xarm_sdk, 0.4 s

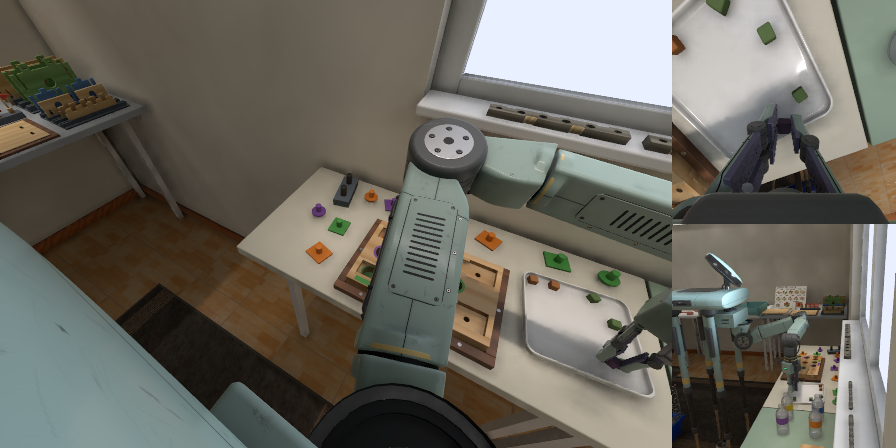R 591 -273 52, 0 0 -100, -40 -92 0, 15. Base. Camera 223 43 514, 58 37 -73, 54 -84 0
arm.set_servo_cartesian([591.1, -272.9, 51.8, 179.9, -0.3, -23.7])
arm.set_gripper_position(110)
base.move(0.0, 0.0, 0.0)

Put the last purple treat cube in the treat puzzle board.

arm.set_servo_cartesian([601.2, -215.1, 106.9, 180.2, 0.0, -19.9])
arm.set_gripper_position(90)
base.move(-0.1, 0.0, 0.0)
